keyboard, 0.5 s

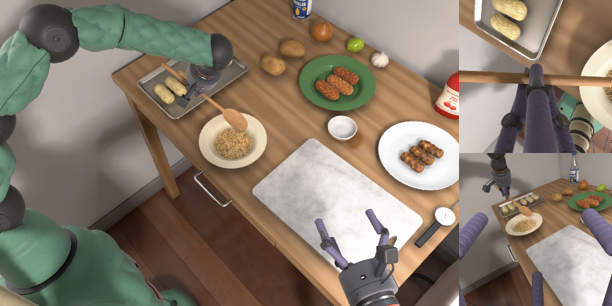R 152 721 312, -25 7 97, 90 -34 26, 102. L -160 848 784, -35 86 36, 93 36 4, 18. Camera 1016, -6 83 55, 100 7 0

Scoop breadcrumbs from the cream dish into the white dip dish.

L> a58 r7 s19 i3 q4 j3 x18
